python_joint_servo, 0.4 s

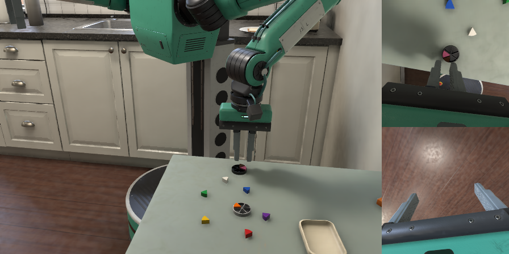R joints 100 10 -75 82 -82 107 -105, 576 37 302, 0 0 -100, 0 100 0, 110. L joints 50 120 -82 122 92 -56 -130, 243 614 32, 0 1 -100, 73 -68 0, 17. Torso joints 566. Camera 727 1115 418, -51 -75 -41, -83 56 -1
right.servo_j([1.739, 0.172, -1.312, 1.432, -1.440, 1.876, -1.840])
right.gripper.move(0.110)
left.servo_j([0.864, 2.099, -1.435, 2.136, 1.599, -0.975, -2.267])
left.gripper.move(0.017)
torso.move(0.566)

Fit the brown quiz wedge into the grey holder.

left.servo_j([0.857, 2.081, -1.449, 2.125, 1.586, -0.958, -2.252])
